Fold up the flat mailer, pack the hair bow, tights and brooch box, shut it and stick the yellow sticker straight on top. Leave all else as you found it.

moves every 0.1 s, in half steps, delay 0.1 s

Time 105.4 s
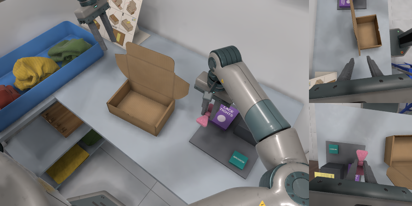C554 R545672361500600500421500561023e566614279 L452647433526595483449499414050e357581408

R357522557
R352524559
R357524557e448504603
R370522551e448500593
R385520544
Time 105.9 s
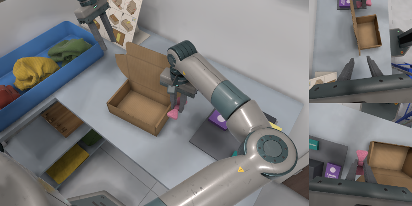C554 R517677373501600499414501551023e558614299 L452647433526595483449499414050e357581407

R402516537
R421512531
R450508519
hold
hold
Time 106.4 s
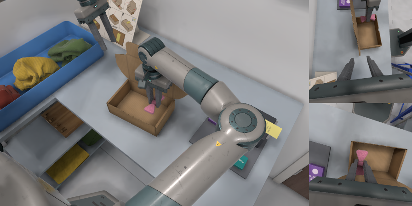C554 R497680381500600499414501551023e548615314 L452647433526595483449499414050e357581408

hold
hold
hold
hold
hold
hold
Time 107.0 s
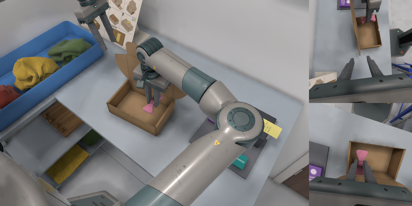C554 R496681382500600500414500551023e548615314 L452647433526595483449499414050e357581407

hold
R508522509
R513550518
R513576518
R509588511
R504586502
R502580499
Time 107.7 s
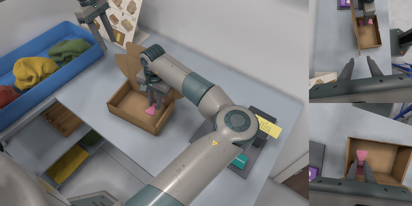C554 R498691385500600499414500551023e548621316 L452647433526595483449499414050e357581408

R500566497
R499552498
R499532498
hold
R500502497
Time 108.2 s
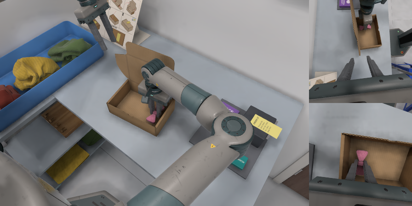C554 R498705385500600499414500551023e548630317 L452647433526595483449499414050e357581407

hold
hold
R500498497500500500514
hold
hold
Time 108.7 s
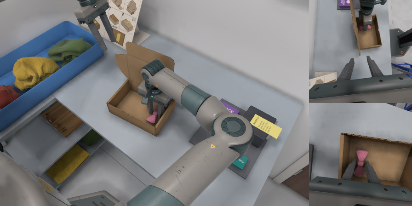C554 R498706385500600500414500551037e548630316 L452647433526595483449499414050e357581407

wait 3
R499478498e497484503
R499440498
R500396500
R500360497
R515350490
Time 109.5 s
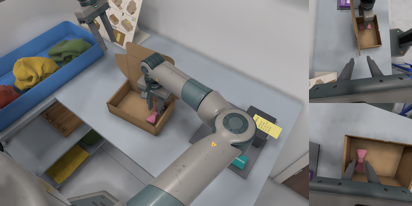C554 R498695385500600500414500551037e548625316 L452647433526595483449499414050e357581407

R543360476
R583394458500500500500
R621440441e556476409
R644476428e565496394
R654494425
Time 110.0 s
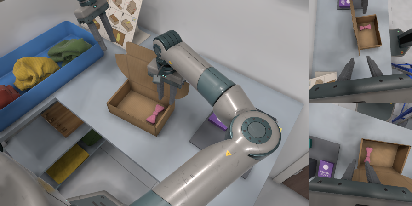C554 R513672378500600500414500551037e553612306 L451647433526595483449499414050e357581408

R658500435500502500500
R662506458500506500500
R661512491499510498500
R661518528499516498500
R652526551499518498500
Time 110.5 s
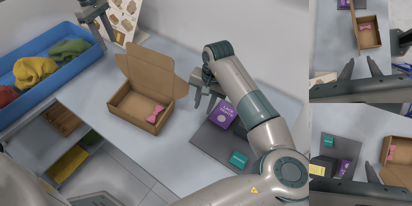C554 R547673369499600500416499554037e564615286 L452647433526595483449499414050e357581407

R642536560500520497500e479516558
R615554551500516497500
R577578534502512496500
R538594517
R512596508
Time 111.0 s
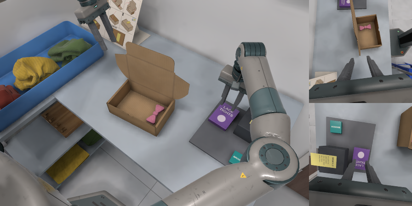C554 R572684379498600499423499564037e562620294 L452647433526595483449499414050e357581407

R501574504
R498540501
R497514500
hold
hold
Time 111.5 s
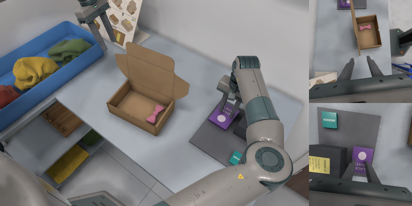C554 R573696380500600500423500564037e562627295 L452647433526595483449499414050e357581407

R499498498
R499498498500500500540
R499498498500500500540
R499498498500500500540
R499498498500500500525
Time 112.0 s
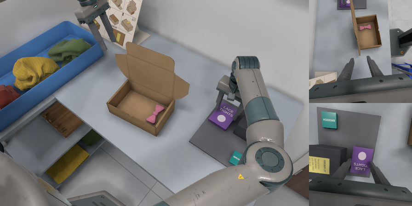C554 R573696380500600500423500564077e562627295 L452647433526595483449499414050e357581407

hold
hold
hold
hold
R497508500
R496526501500502500500
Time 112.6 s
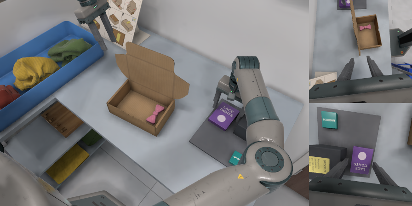C554 R573696380500600500423500564098e562627295 L452647433526595483449499414050e357581407

R494540502
R496546501
R497534500502502499500
hold
hold
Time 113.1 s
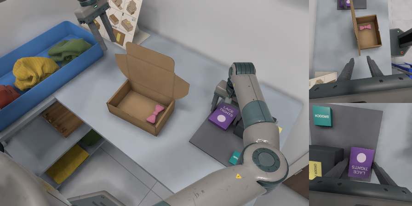C554 R572704380500600500424500565098e562631295 L452647433526595483449499414050e357581407

R500498497500500500500
hold
hold
hold
R497498497500500500460 L499498498
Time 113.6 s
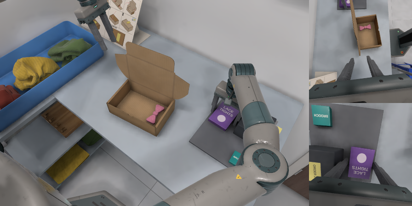C554 R573705380500600500424500565098e562631295 L452647433526595483449499414050e357581407

R497498497500500500460
R499498498500500500460
R499498498500500500490
R499498498500500500490
R499498498500500500490
R499482498
R499452498
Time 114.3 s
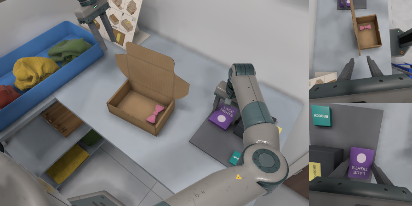C554 R572705380500600500424500565083e562631295 L452647433526595483449499414050e357581407

R499410498
R499374498
R486354493
R464350486500498500500
R427378473
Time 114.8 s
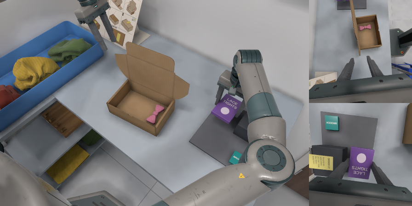C554 R572686380500600500424500565083e562623295 L452647433526595483449499414050e357581407

R388424459500494500500e508460469
R355468448498492501500e511476464
R340492440498492501500
R333500438497492503500
R333500438497492503500
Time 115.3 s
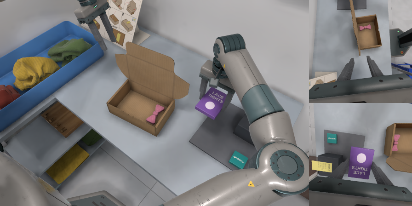C554 R550670372501600501422501562083e563613288 L452647433526595483449499414050e357581408

R331502448498492504500
R330506465498492504500e480488541
R336514499498492504500
R346522545498492501500
R359528582498492501500
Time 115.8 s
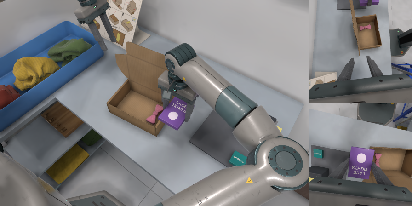C554 R515671363501600500418501558083e561611292 L452647433526595483449499414050e357581408

R369532599500492503500
R382530599501492502500e413516623
R394526591e416512604
R409522578503494500500e421512589
R424520565e431514573
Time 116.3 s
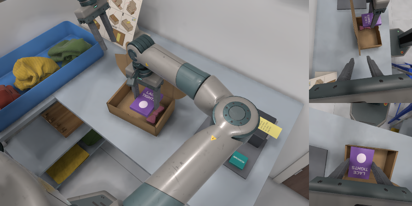C554 R488677382500600499415501553083e544612319 L452647433526595483449499414050e357581408

R445514547e451510547
R470508526503498500500e473508526
hold
hold
hold
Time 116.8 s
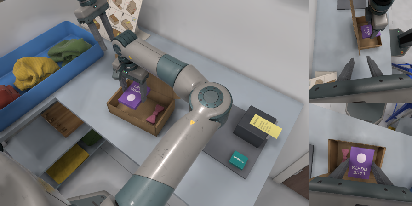C554 R477681392500600500414501551083e534614329 L451647433526595483449499414050e357581408

hold
R508522509
R513548518
R513576518
R509586511
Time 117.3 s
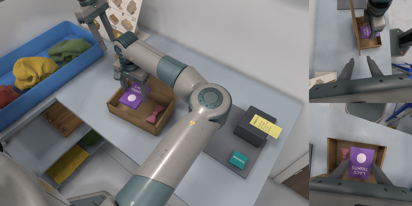C554 R477684393500600500414500551083e534616330 L451647433526595483449499414050e357581408

R503586503
R502580499
R500566497
R500552497
R500530497
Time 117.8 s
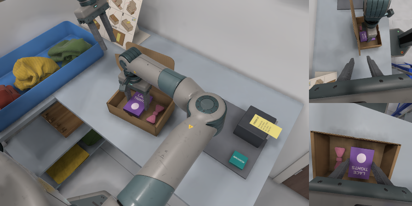C554 R479702395500600500414500551083e534627331 L452647433526595483449499414050e357581408

R500514497
hold
hold
hold
R500498497500500500514
hold
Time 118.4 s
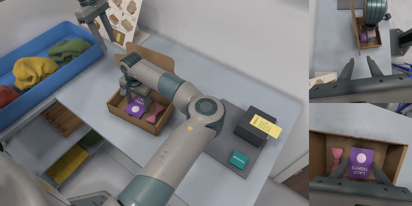C554 R478706395500600500414500551083e534629331 L451647433526595483449499414050e357581408

hold
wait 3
R502490499
R502458499
R502414499
R500370497
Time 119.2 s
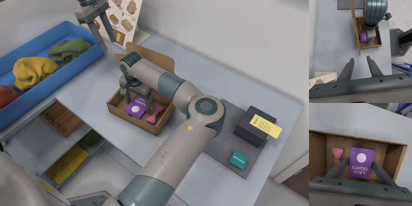C554 R479704395500600500414500551097e534628331 L452647433526595483449499414050e357581408

R505346493e497410490
R532354475
R567382453500502500500
R608430426500504500500
R633470409
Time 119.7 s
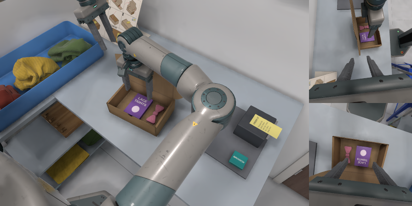C554 R483676392501600500414500551097e537612326 L451647433526595483449499414050e357581408

R646496400498504501500
R649506398498504501500e593514372
R649508398497506500500
R649508398
R648506399499504498500
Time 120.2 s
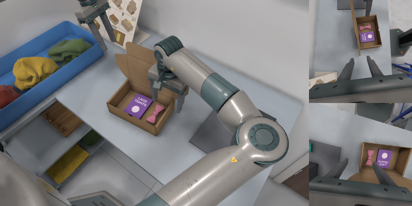C554 R513674373500600501416499554097e557612300 L452647433526595483449499414050e357581408

R648508399499504498500
R648506399500504500500e544520367
R649508398499504498500e535520369
R649506398499504498500e526520374
R646508400499506498500e519522384
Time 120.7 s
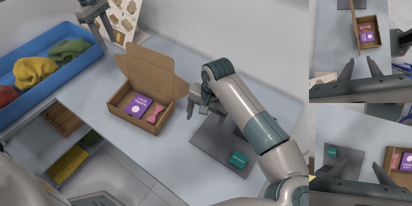C554 R545675351500600501417499556097e569617270 L452647433526595483449499414050e357581408

R642512404e511518396
R631524410499504498500
R599552434
R561582458499502498500
R526596481
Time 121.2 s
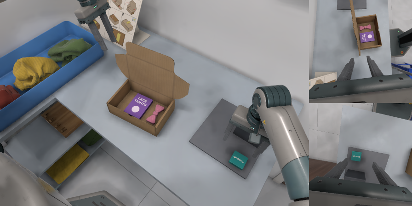C554 R574680332499600500419499559097e572622247 L452647433526595483449499414050e357582407

R508590493
R500558497
hold
hold
hold
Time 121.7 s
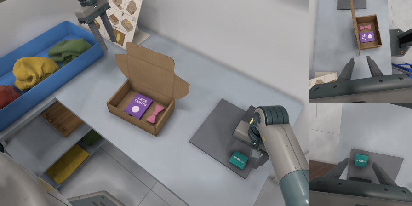C554 R578696329500600500419500559097e572628244 L452647433526595483449499414050e357581407

R497498500
hold
hold
R496498501
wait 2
R497496500
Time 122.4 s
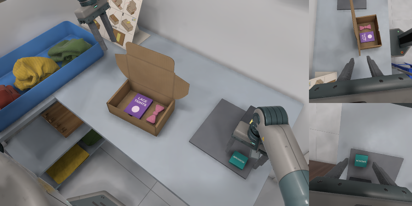C554 R578696330500600500419500559097e572628244 L452647433526595483449499414050e357581408

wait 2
R496516501500502500476
R494536502
R496548501500502500500
R498542501
R499526498
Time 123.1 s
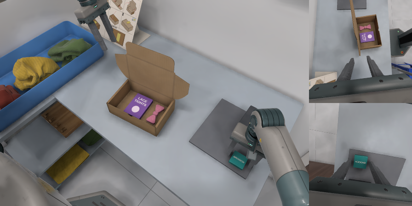C554 R577701330500600500420500560073e572630245 L452647433526595483449499414050e357581407

hold
R497502500
hold
hold
R497498500500500500460
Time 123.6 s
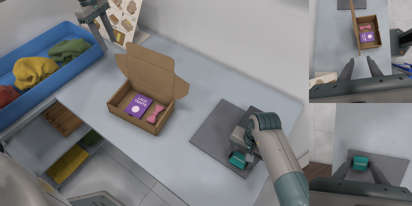C554 R577705330500600500420500560073e572632245 L452647433526595483449499414050e357581407

R499498498500500500460
R499498498500500500460
R497498500500500500490
R497496500500502500490
R497496500500500500490
R499482498
R499454498502500499500e500480503
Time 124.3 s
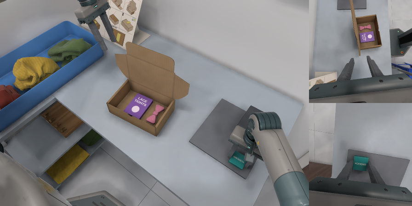C554 R577705330500600500420500560053e572632245 L452647433526595483449499414050e357581407

R499416498e500466506
R497382500e498454504
R490362503e497450515
R478354511e496448530
R447378530498498501500e495450546
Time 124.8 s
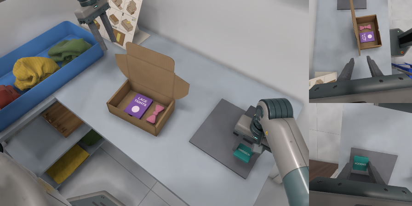C554 R577685331500600501420500561053e572625245 L452647433526595483449499414050e357581408

R409426554498496501500
R378474573
R361500583500496500500
R357510586500496500500e484488614
R356512584500494500500e480490615
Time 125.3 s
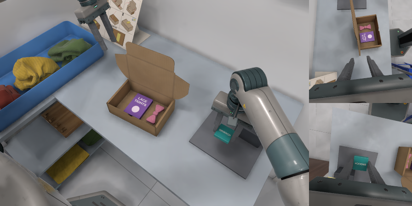C554 R556673344501600500419501559053e571617258 L452647433526595483449499414050e357581408

R356512584e473488621
R356510584501496502500e465492625
R358510586501496502500e458492626
R358512586501494502500e448496632
R358512586e441496630
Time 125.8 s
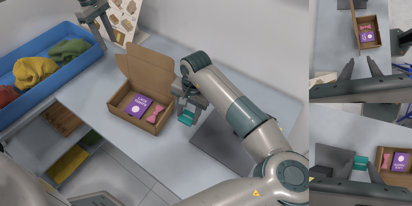C554 R526676362501600499417501556053e565615284 L452647433526595483449499414050e357581407

R359512585501496502500e431500631
R362510582501496502500e426498622
R365512579501494502500
R374510574
R386510567503496500500
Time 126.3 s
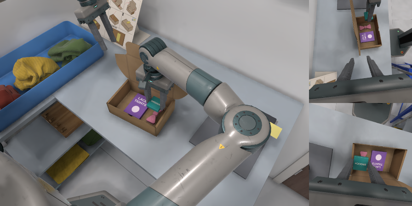C554 R496679380500600499415501553053e550613311 L452647433526595483449499414050e357581407

R402506558
R416506549503498500500
R439502537501498502500
R466502519
hold
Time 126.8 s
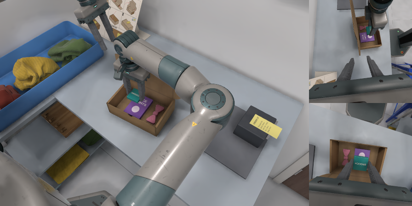C554 R477680392500600499414501551053e535614328 L451647433526595483449499414050e357581407

R499498498
hold
hold
hold
hold
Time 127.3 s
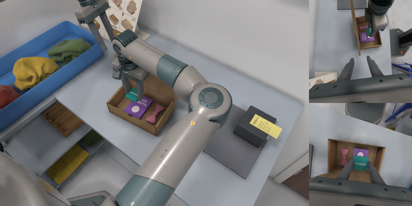C554 R476680392500600500414500551053e534615329 L452647433526595483449499414050e357581407

R503498495
hold
hold
hold
hold
R507520508
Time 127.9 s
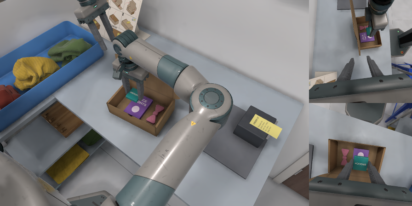C554 R477680392500600500414500551053e534614329 L452647433526595483449499414050e357581407

R513540518
R513564518
R510572512502500499500
R505572503
R502564499
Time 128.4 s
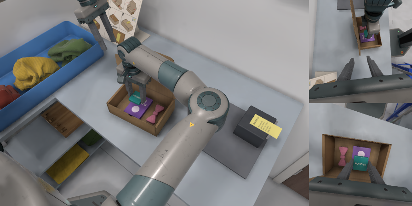C554 R479691395500600499414500551053e534620330 L452647433526595483449499414050e357581407

R500552497
R500542497
R500526497
hold
hold
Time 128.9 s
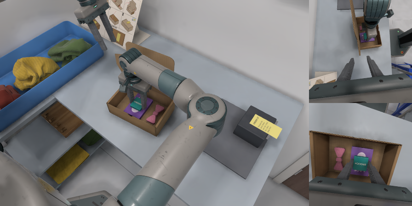C554 R479701395500600500414500551053e534627331 L452647433526595483449499414050e357581407

hold
R500496497500500500514
hold
hold
hold
hold
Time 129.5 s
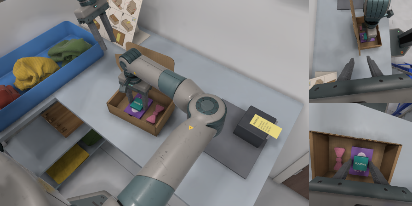C554 R479701395500600500414500551067e534627331 L451647433526595483449499414050e357581407

hold
R500492497e497494503
R502456499e497472500
R502412499e496450498
R503366497501502502500e496426493
R509344489500508503500e501414483
R536350471500526506500
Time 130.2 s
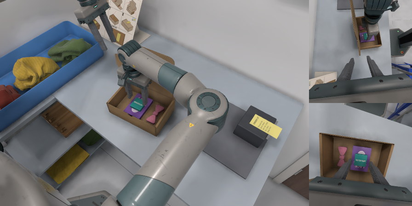C554 R479690395500600500414500551067e534620330 L452647433526595483449499414050e357581407

R566370448498548510500
R592398432498566513500
R605416423497576515500
R608426420497580515500
R609430422496580517500
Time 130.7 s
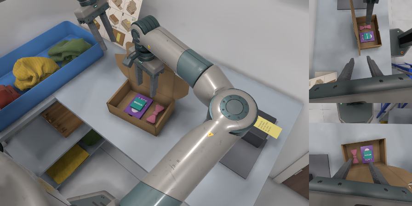C554 R492663386494600501437495577067e545606316 L452647433526595483449499414050e357581407

R607432429496580517500e564478387
R606438443496580517500
R598452473494580518500
R592466505494578518500
R584482533493578519500
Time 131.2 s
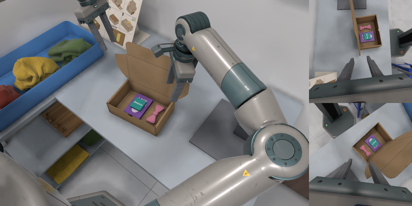C554 R515649372483598506492493599067e559602292 L452647433526595483449499414050e357581407

R580490550493576519500
R568494552494568518500
R558494545497556515500
R536496530499536508500
hold
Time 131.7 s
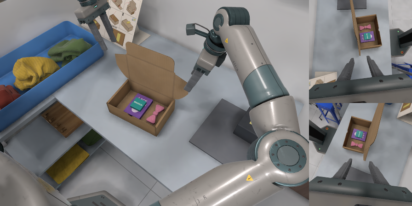C554 R532647381473596512544501590067e560603291 L452647433526595483449499414050e357581408

hold
hold
hold
R499498498500500500500
hold
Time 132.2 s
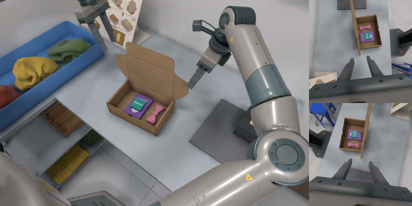C554 R534647383473595515551501586067e559604291 L452647433526595483449499414050e357581407

R496512501500500500478 L503512495500500500495
R490536506e501514507 L509536492
R484560509 L516560488
R481574511 L519574486
R479572510 L519572486
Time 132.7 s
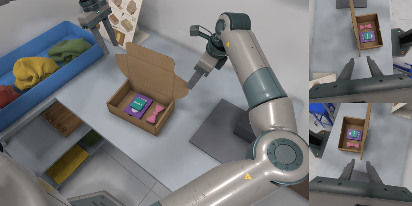C554 R532653385473595514551501586045e560605292 L454654432525595483449498414047e358583409

R481564509 L517564486
R484544506 L512546490
R491526502
L502508496
R499500498
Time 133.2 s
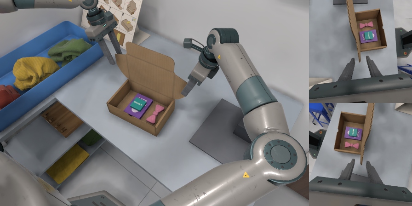C554 R529665387473595514551502586045e561611293 L457665430525595483449498414045e360588411

hold
hold
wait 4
R499498498500500500460 L500496500500500500460
R500498500500500500460 L500498500500500500460
R500498500500500500460 L502498499500500500460
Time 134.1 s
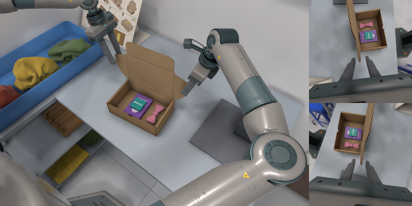C554 R529665387473595514551501586025e561612293 L457665430526595483449499414025e360588411

hold
hold
R497498497500504500500 L499498496502496499500
R491498489504520499500 L494498487503480497500e487482490
R483498477507540496500e515484456 L489500475507460496500e464478486
R473500468510560497500e517468437 L487500464508438493500e452470481
